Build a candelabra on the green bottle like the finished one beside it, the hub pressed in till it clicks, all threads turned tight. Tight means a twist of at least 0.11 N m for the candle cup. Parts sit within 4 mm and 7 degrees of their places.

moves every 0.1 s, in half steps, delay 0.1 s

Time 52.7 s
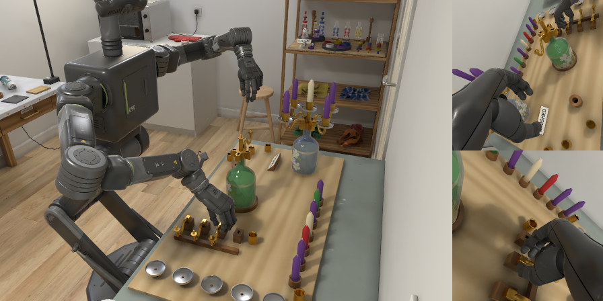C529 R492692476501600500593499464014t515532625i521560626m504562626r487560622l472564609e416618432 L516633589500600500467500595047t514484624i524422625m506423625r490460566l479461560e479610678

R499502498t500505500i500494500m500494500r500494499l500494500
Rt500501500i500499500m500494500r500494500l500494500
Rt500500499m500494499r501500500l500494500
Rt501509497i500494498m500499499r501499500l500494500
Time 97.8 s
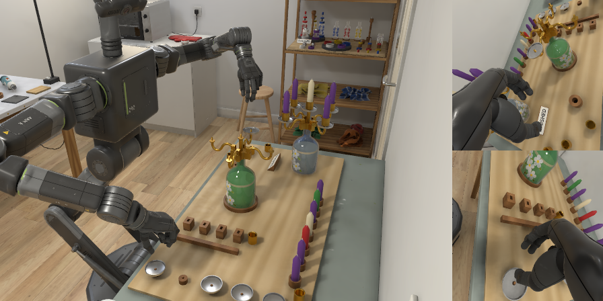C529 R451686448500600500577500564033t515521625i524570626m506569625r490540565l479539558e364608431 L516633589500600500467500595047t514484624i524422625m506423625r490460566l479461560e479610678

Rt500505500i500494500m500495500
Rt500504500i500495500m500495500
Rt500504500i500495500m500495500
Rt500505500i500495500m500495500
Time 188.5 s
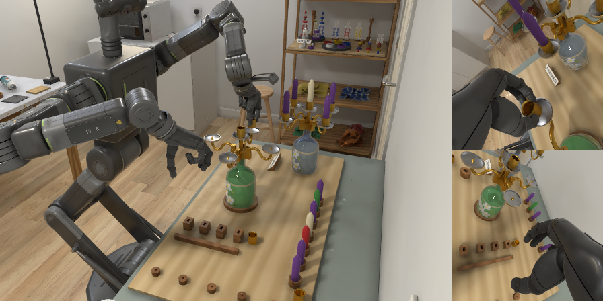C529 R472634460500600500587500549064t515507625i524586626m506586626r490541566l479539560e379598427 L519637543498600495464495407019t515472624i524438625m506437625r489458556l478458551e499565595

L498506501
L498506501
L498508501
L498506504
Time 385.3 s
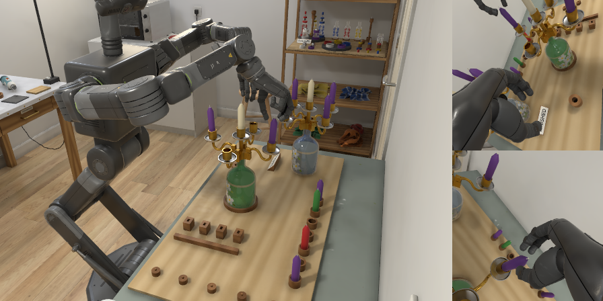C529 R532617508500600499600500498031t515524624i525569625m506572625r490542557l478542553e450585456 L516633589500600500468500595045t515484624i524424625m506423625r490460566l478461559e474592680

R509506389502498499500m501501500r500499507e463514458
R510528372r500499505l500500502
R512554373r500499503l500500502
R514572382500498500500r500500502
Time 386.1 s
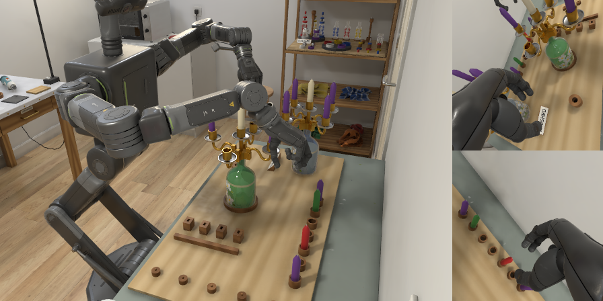C529 R538640463500600500600500500038t515521624i524573626m507574625r490540566l479539560e438601443 L516633589500600500468500595045t515484624i524424625m506423625r490460566l478461559e474592680

R505598403
R506594400
R506590397
R506584397499502498500
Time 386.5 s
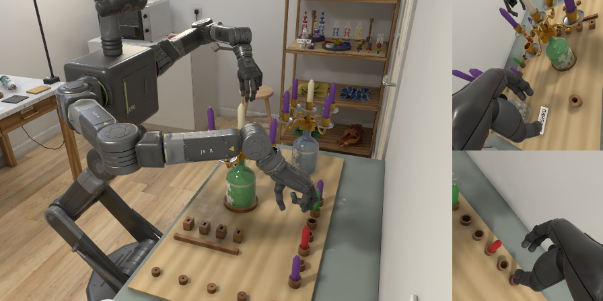C529 R540660443500600501600500499038t515521624i524573626m507574625r490540566l479539560e438611442 L516633589500600500468500595045t515484624i524424625m506423625r490460566l478461559e474593680

R503572412
R502558435
R500542466
R499530487
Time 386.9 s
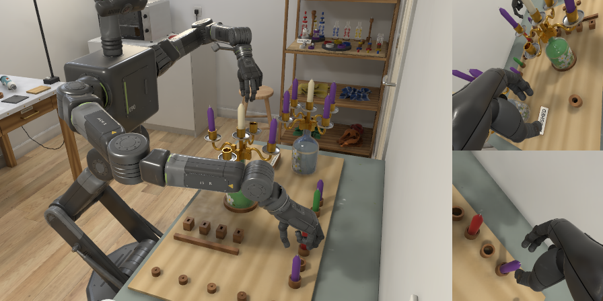C529 R540673429500600501600500498038t515521624i524573626m507574625r490540566l479539560e441618446 L516633588500600500468500595045t515484624i524424625m506423625r490460566l478461559e474593680

R499514498
hold
hold
R498498501
hold
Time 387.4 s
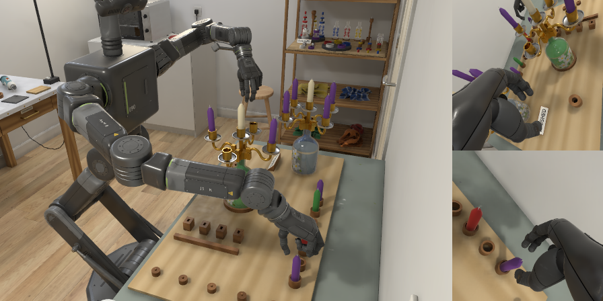C529 R541675429500600500600500498038t515521624i524573626m507574625r490540566l479539560e442619446 L516633589500600500468500595045t515484624i524424625m506423625r490460566l478461559e474593680

hold
R497514500t500503500i500497500m500497500
R499530498t500505500i500495500m500495500
R499542498i500495500m500495500
R499538498t500504500i500494500m500495500
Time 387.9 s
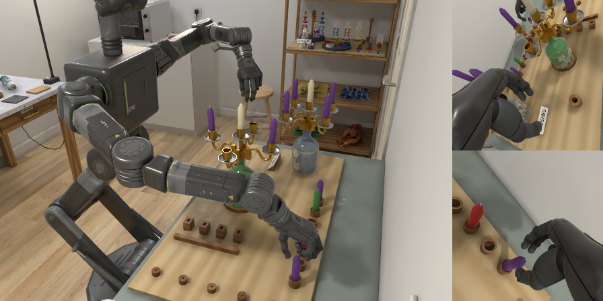C529 R541679429500600500600500498031t515524624i524570626m507570625r490540566l479539560e442620447 L516633589500600500468500595045t515484624i524424625m506423625r490460566l478461559e474593680

R497530500t500504500i500494500m500495500
R498516501i500494500m500495500
R497508500t500504500i500494500m500495500
Rt500504500i500494500m500495500
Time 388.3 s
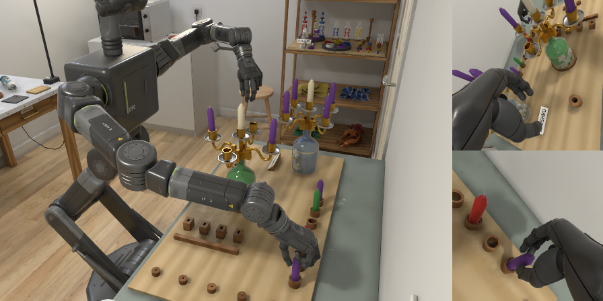C529 R541685429500600500600500498019t515529624i524562626m507563625r490540566l479539560e443624449 L516633589500600500468500595045t515484624i524424625m506423625r490460566l478461559e474593680

Rt500504500i500494500m500495500
Rt500499500i500494500m500497500
Rt500504499i500498499m500498499
Rt501510497i499497498m499497498r500500498l500501498
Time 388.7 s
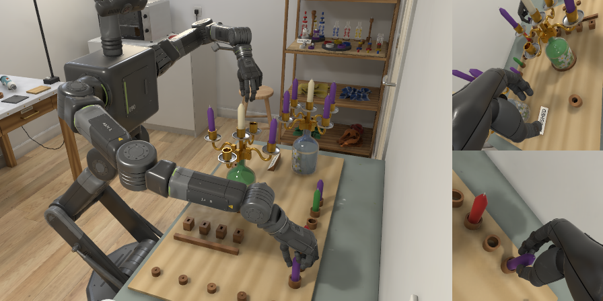C529 R541685428500600500600500498015t515528625i524557626m507560626r490540566l479539560e443624449 L516633589500600500468500595045t515484624i524424625m506423625r490460566l478461559e474593680

Rt502516495i499496497m499495497r500500497l501500497
R497496500t502514496l501500497
R497488500i499493498m500494498r500500497l501500497e500488497
R497476500t501512497i498493498r500500497
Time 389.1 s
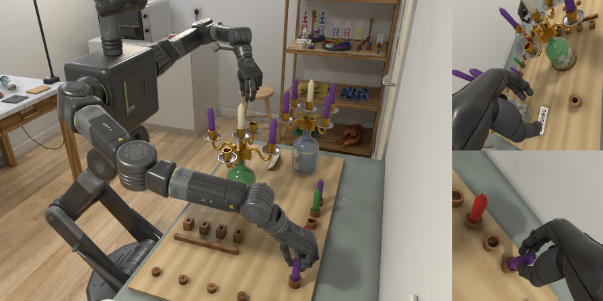C529 R541684429500600500600500498012t515532624i524558625m506560625r490540563l479539556e443623449 L516633589500600500468500595045t515484624i524424625m506423625r490460566l478461559e474593680

R499464498r500500497l500500498
R495454504r500500497l500500498
R487436525
R474422549503500500500r500501497l500501498
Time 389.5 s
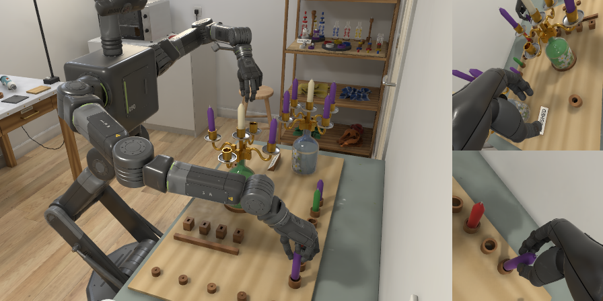C529 R540676430500600500600500498012t515531624i524558625m506560625r490540559l479539554e440619445 L516633589500600500468500595045t515484624i524424625m506423625r490460566l478461559e474592680

R460408572
R452400585503498500500e445448458
R447396591503498500500r499501498l500501499e449444465
R446394590503498500500
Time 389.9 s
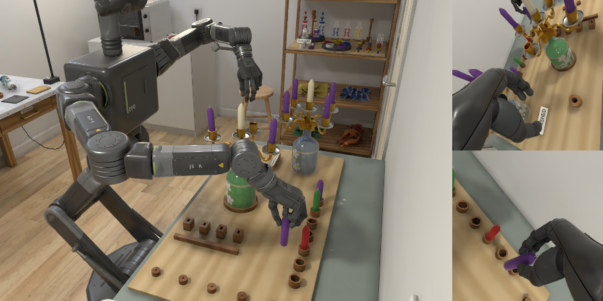C529 R531657446501600501600499499012t515531624i524558625m506560625r490541557l479541552e429609437 L516633589500600500468500595045t515484624i524424625m506423625r490460566l478461559e474593680

R444392591503498500500
R443394590r500502499l500501499
R440396589504500499500
R437400589e479456494
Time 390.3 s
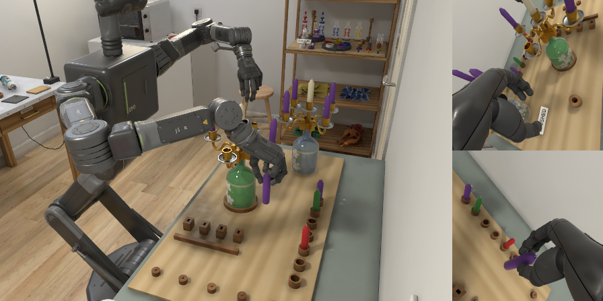C529 R520637463502600503600498499012t515531624i524558625m506560625r490543556l478542551e423600433 L516633589500600500468500595045t515484624i524424625m506423625r490460566l478461559e474593680

R433404593e486450499
R428412597504502502500
R423432604
R426454601503502500500
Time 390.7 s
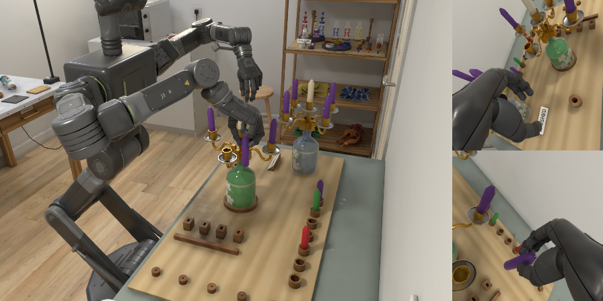C529 R506620482502600505600498498012t515531624i524558625m506560625r490543556l478542551e420592433 L516633589500600500468500595045t515484624i524424625m506423625r490460566l478461559e474592680

R440480584
R458496558
R477502531
hold
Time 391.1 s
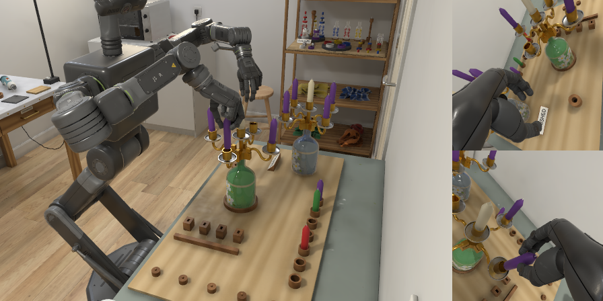C529 R497618495503600505600498497012t515531624i524558625m506560625r490543556l478542551e421590434 L516633589500600500468500595045t515484624i524424625m506423625r490460566l478461559e474592680

R498500501
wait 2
R499498498
hold
R499500498499500498500
R499504498497500497500
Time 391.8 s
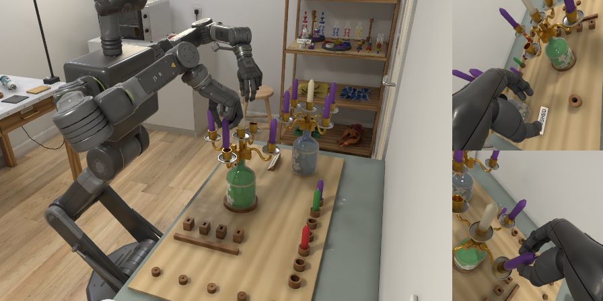C529 R497618496502600505600498498012t515531624i524558625m506560625r490543556l478542551e422589435 L516633589500600500468500595045t515484624i524424625m506423625r490460566l478461559e474592680

R498506501495500497500
R498508501
R498508501e497494500
R499510498499500498500e497498500
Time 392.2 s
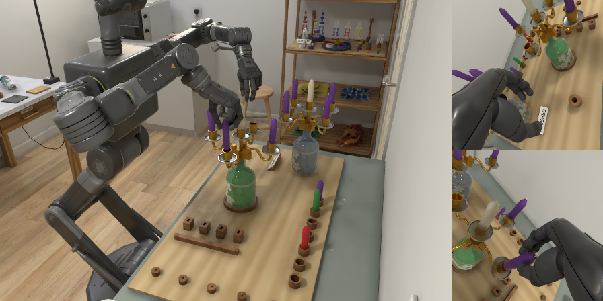C529 R497620496504600503600496498012t515531624i524558625m506560625r490543556l478542551e422589435 L516633589500600500468500595045t515484624i524424625m506423625r490460566l478461559e474593680

R499508498
R499510498
R497510500
R497510500
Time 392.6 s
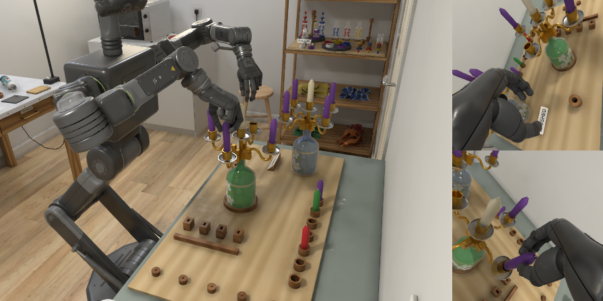C529 R497622496504600502600496498012t515531624i524558625m506560626r490543556l478542551e422590434 L516633589500600500468500595045t515484624i524424625m506423625r490460566l478461559e474593680

R500510500
R500510500
R500510500t500512497m500493497
R497510500
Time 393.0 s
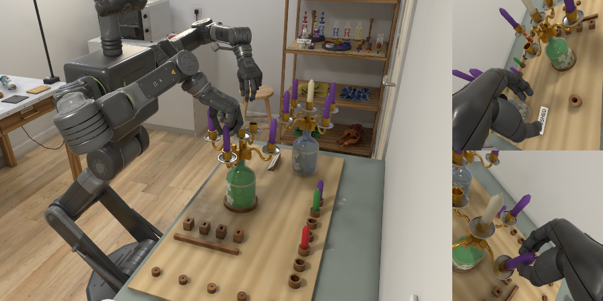C529 R497624496504600502600496498012t515531624i524558625m506560626r490543556l478542551e422591434 L516633589500600500468500595045t515484624i524424625m506423625r490460566l478461559e474593680

hold
R499502498
hold
hold
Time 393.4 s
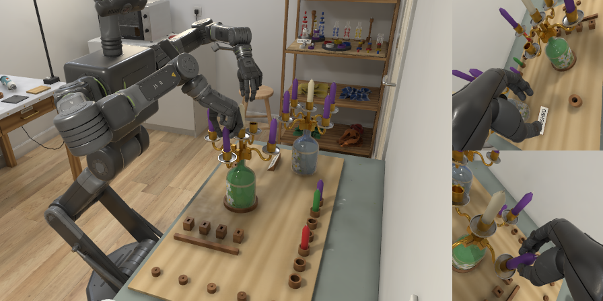C529 R497626496504600502600496498012t514531624i524557625m506560625r490543556l478542551e422592434 L516633589500600500468500595045t515484624i524424625m506423625r490460566l478461559e474593680

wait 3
R499500498
hold
hold
Rt501506498i499497499m500496498 L499490477t500499500
R499498498t501500500i500500501m500499500 L504482449t500493499i499503500m500503499r500500499
Rt500499500i500501500m500501500 L519476412t500498500i499501500m500502500r500501500
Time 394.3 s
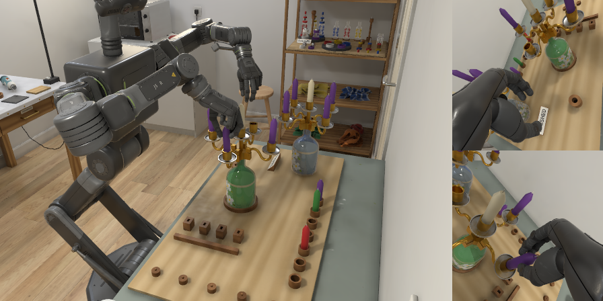C529 R497626496504600502600496498013t514531624i523557625m506560625r490543556l478542551e422592434 L516632588500600500468500595045t515483624i524424625m506423625r490460566l478461559e475592680

R500496497t500499500i500502500m500502500 L536474383t500495500i499502500m500502500r500501500
R500488497t500498500i500502499m500503500 L556480369500498500500t501488498i500506499m500506499r500500498l501499498e579426386
R500476497t500498500i500503500m500503500 L570488367499494498500t500499500i500500501m500501500r500499500l501500500e574438375
R499460498t500493500i500511500m500508500r500498504l500498503 L584500377499486498500t500492499i500504500m500505500r500499499l500500499e564456373
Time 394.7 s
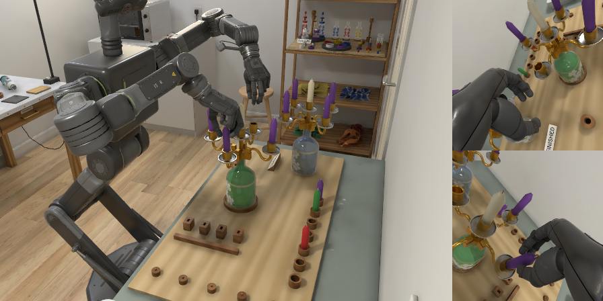C529 R498624496504600502600496498018t514528624i524560625m506563626r490543556l478542551e422591434 L524628564500600501467499594030t516473623i523429624m506428624r490460565l479461558e492576656

R496448495t500488500i500516500m500512500l500499503 L593508385499480498500t499507501i500498501m500498501r500500501l500500502e558480372
R489446472500496500500t501490500i500514500m500511500r500498507l501498505 L602522395499476498500r500500501l500500501e550494372
R480452446500492503500 L606534402499470498500e543506373
R460480424500486503500r500500504l500500503 L608548408499464498500e534516372
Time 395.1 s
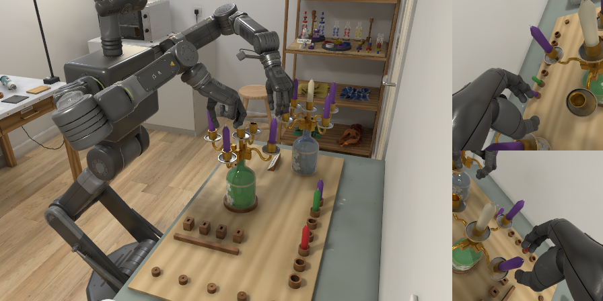C529 R497615492504600502600496499043t515517624i524576626m506575626r490541562l478540555e418588433 L543631541499600501455499589036t515478624i523427626m506427625r490460566l479461559e503573631

R444514414498478501500r500500502l500500503 L608558414499458498500e529530369
R429550416497468503500r500500502l500500502 L602576422500452497500e519540367
R425566420498458504500 L590590430499446496500e512554370
R424574425498448504500r500500502l501500501 L572610440499440496500e507576380
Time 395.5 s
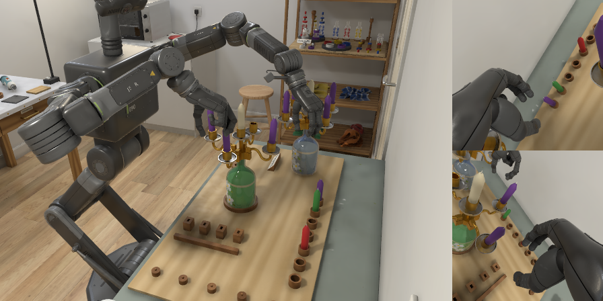C529 R488618477502600501599497513045t515516624i524577626m506577626r490541565l478540558e403594428 L562642526498600500435499576038t515480624i523427626m506427625r490460566l479461559e507578611

R433570429497446503500 L554620453499438496500e503598391
R449550444497458500500 L533614471500446497500e498602422
R467530462498476501500l500499501 L516592488500460497500e495582451
R481514482498490501500 L507568502500476497500e496558474
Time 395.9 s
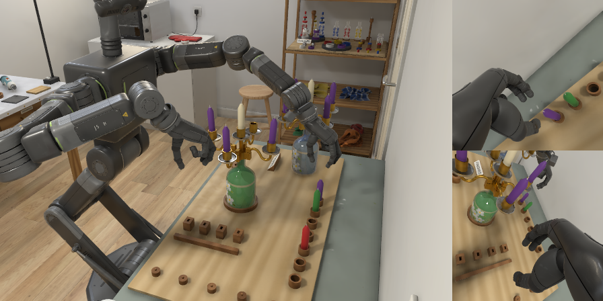C529 R474632462500600501589499546045t515516624i524577626m506577626r490541566l479540559e381602427 L573666515499600500409499542038t515480624i523427626m506427625r490460566l479461559e508599588

L501542504e497532487
L501518504e498514494
L498506504
hold
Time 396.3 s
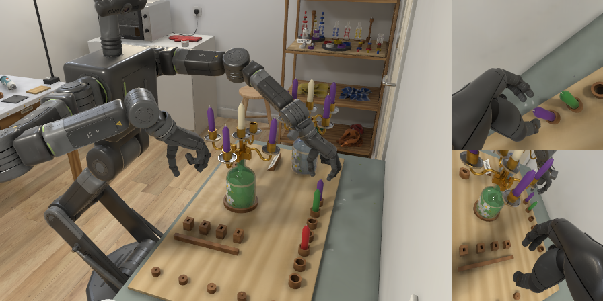C529 R472633460500600500588500548045t515516624i524577626m506577626r490541566l479539560e380603427 L574674515500600500407500536038t515480624i523427626m506427625r490460566l479461559e508603587

hold
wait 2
L500498503
R500496506 L501498504
hold
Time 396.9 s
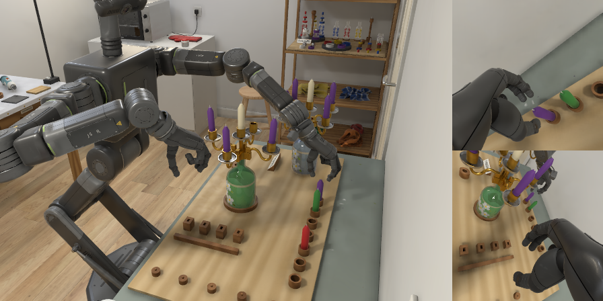C529 R472633460500600500588500548045t515516624i524577626m506577626r490541566l479539560e380603427 L574675515500600500407500536038t515480624i523427626m506427625r490460566l479461559e508603587

R500496506
hold
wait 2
L500512503498500501500t500496500i500505500m500504500
L500530503t500495500i500506500m500505500
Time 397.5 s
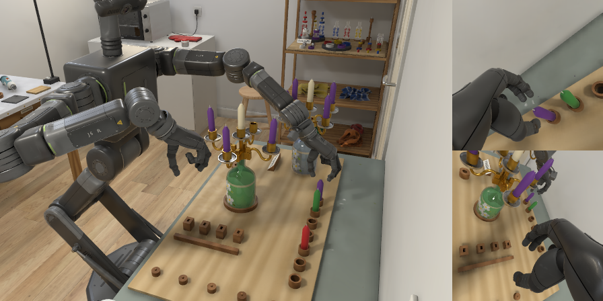C529 R472633461500600500588500548045t515516624i524577626m506577626r490541566l479539560e380603427 L574675515500600500407500536038t515480624i523427626m506427625r490460566l479461559e508604587

L500542503i500506500
L500540503t500496500i500506500m500505500
L500528503t500497500i500506500m500505500
L497518503t500497500i500506499m500505500
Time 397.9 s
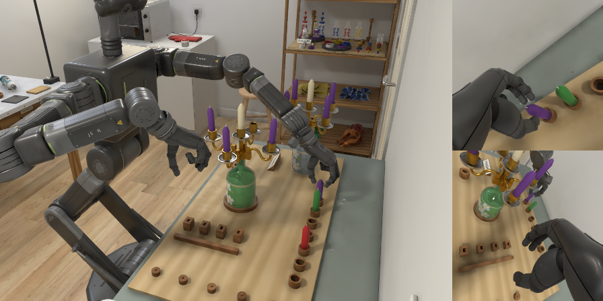C529 R473633461500600500588500548045t515516624i524577626m506577626r490541566l479539560e380603427 L574683515500600500407500536025t515474624i523435626m506433625r490460566l479461559e507610585

L500506503t500496500i500506499m500505500
L500502503i500505500m501505500
Lt500496500i500504500m501505500
Lt500501500i500499500m500505500
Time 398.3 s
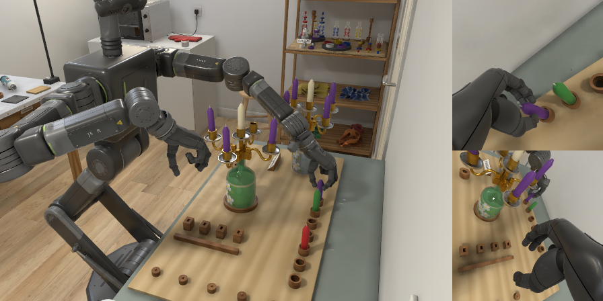C529 R472633461500600500588500548045t515516624i524577626m506577626r490541566l479539560e380603427 L574684515500600500407500536016t515471624i524441626m506439625r490460566l479461559e507611585

Lt500497499i500501499m500501499
Lt501491498i499504499m499502498r500500498l500500498
Lt501489497i499505499m500502498r500500497l501500497
L497496503t501492498i499504499
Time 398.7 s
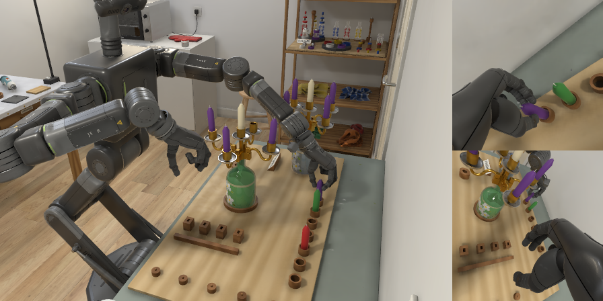C529 R472633461500600500588500548045t515516624i524577626m506577626r490541566l479539560e380603427 L574684515500600500407500536014t515470624i524442625m506440625r490460565l478461558e507611585

L497488503t501492498m500504498r500500497l501499497
L500478503i499505498r500500497
L500464503l500500498
L497450503500498500500t501491498r500500497l500500498e502466506
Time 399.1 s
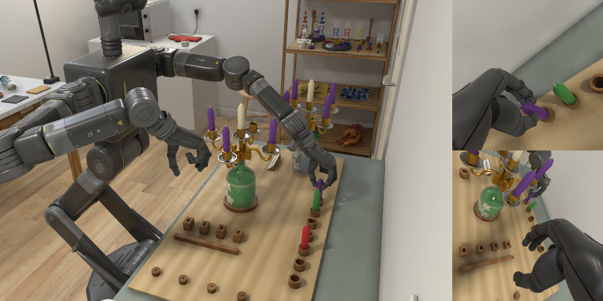C529 R473633461500600500588500548045t515516624i524577626m506577626r490541566l479539560e380603427 L574682515500600500407500536014t515470624i523442625m506440625r490460561l479460555e507608586

L490424504498488501500l500500498e502444509
L480398507498478501500r500499497l500499498
L457376511497474500500l500499498e503416534
L435368517497474500500t501489497i499506498m500505498r500499498
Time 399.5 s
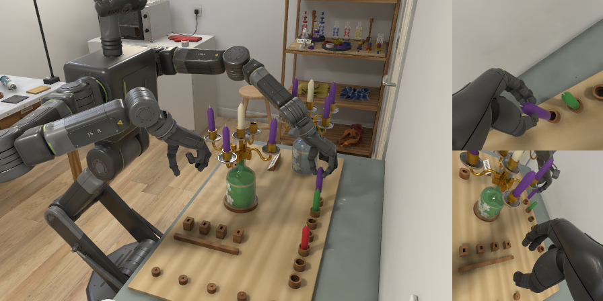C529 R473633461500600500588500548045t515516624i524577626m506577626r490541566l479539560e380603427 L571666516499600499404500527014t515470624i523442625m506440625r490459558l479460553e508595590

L418370524498480501500t501488497r500499499l500499499
L410374531498486501500i499507498
L405378537498494501500m499506498r499499499e480408562
L405382546497500503500r499499499e475412569
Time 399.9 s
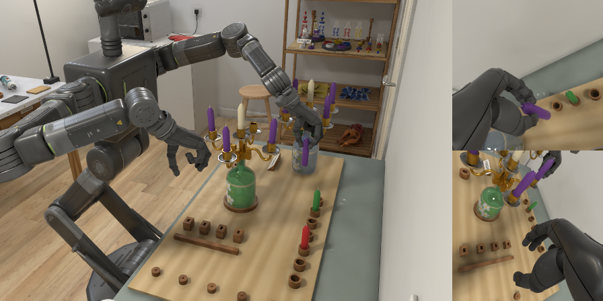C529 R472633461500600500588500548045t515516624i524577626m506577626r490541566l479539560e380603427 L556641520500600497401501514013t515469624i524442625m507440625r490458557l478459551e506577602

L401388557497508503500
L399400567498516501500
L395426578500524503500
L394452582500528503500e471474610
